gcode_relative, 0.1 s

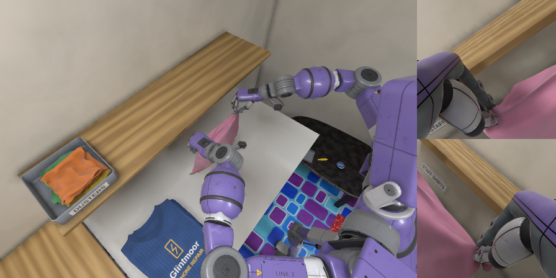R 619 -125 1102, 26 18 -95, 84 44 31, 0, tips 17 37 125, 21 51 126, 3 50 126, -13 47 122. L 618 118 1099, 30 -8 -95, -95 8 -31, 0, tips 16 -35 124, 21 -49 125, 4 -46 125, -12 -47 121. Base. Camera 304 435 1826, 36 -42 -83, -76 -65 0

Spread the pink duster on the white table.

G4 P0
